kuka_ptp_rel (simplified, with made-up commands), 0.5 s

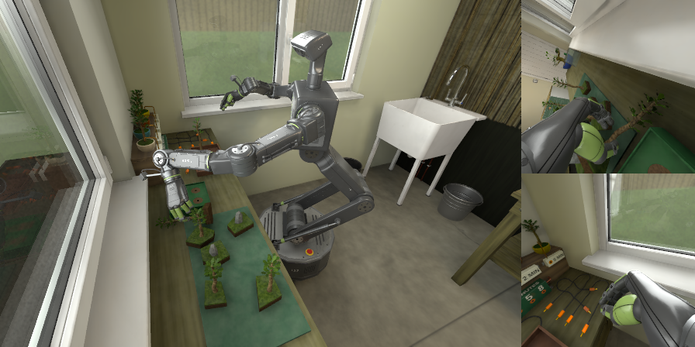R joints 56 60 -48 133 35 -98 123, 486 -259 216, 50 33 -80, 55 -84 0, 0, tips 16 43 124, 24 53 125, 6 50 125, -10 41 61, -21 40 55. L joints 77 42 -83 55 57 -113 104, 495 459 60, -34 -10 -93, 21 -98 3, 27, tips 15 -26 124, 23 -67 125, 6 -68 125, -10 -40 66, -21 -39 60. Torso joints 310. Base. Camera 192 1078 707, 4 -82 -58, -100 -7 3

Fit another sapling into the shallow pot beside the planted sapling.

L: PTP_REL {A1 -2.15, A2 1.50, A3 0.56, A4 3.00, A5 0.27, A6 1.03, A7 2.17}
